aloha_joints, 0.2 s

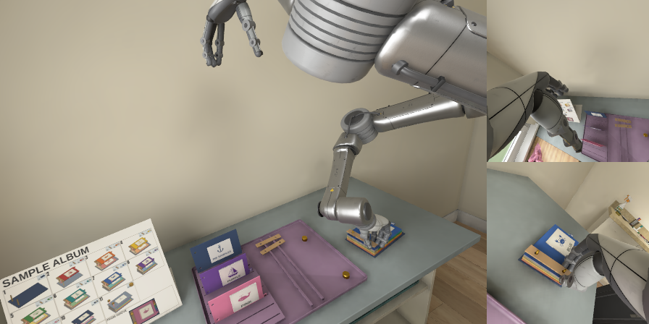R joints 73 26 -101 92 -91 96 22, 401 -113 48, -2 -3 -100, -49 -87 4, 15, tips 16 35 135, 24 66 135, 7 66 135, -11 61 131. L joints 113 43 -58 79 80 -101 59, 691 75 706, 0 0 -100, -100 0 0, 104, tips 9 10 133, 25 -112 135, 6 -113 135, -11 -113 131. Torso joints 809. Base. Camera 379 609 690, 51 -77 -38, -86 -48 -18
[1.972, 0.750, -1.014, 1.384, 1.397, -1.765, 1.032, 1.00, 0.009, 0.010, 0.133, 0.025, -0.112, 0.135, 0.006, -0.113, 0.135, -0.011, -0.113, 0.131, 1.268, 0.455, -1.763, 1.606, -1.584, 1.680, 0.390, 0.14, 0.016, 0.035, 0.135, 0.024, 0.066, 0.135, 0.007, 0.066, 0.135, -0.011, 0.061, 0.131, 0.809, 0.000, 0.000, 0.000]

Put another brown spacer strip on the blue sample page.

[1.972, 0.750, -1.014, 1.383, 1.397, -1.765, 1.032, 1.00, 0.009, 0.010, 0.133, 0.025, -0.112, 0.135, 0.006, -0.113, 0.135, -0.011, -0.113, 0.131, 1.266, 0.453, -1.765, 1.602, -1.586, 1.678, 0.388, 0.00, 0.015, 0.055, 0.128, 0.024, 0.056, 0.132, 0.007, 0.057, 0.132, -0.011, 0.061, 0.131, 0.809, 0.000, 0.000, 0.000]
